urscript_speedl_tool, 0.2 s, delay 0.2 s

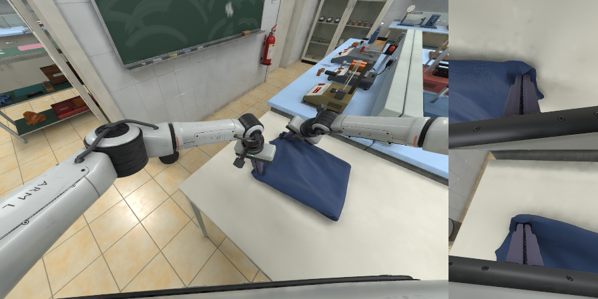R 310 506 540, -6 80 60, 81 39 -45, 3. L 142 510 350, 28 95 12, -86 20 46, 3. Base. Head -3 48. Camera 1333, 0 74 67, 100 0 0

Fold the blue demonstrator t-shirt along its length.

speedl(in_tool([0.000, -0.104, 0.049, 0.00, 0.00, 0.00]), a=5) # right
rq_move(244) # right
speedl(in_tool([-0.033, 0.110, -0.015, -0.04, 0.01, -0.03]), a=5) # left
rq_move(246) # left
set_base([0.000, 0.000, 0.00])
set_head([0.00, 0.00])
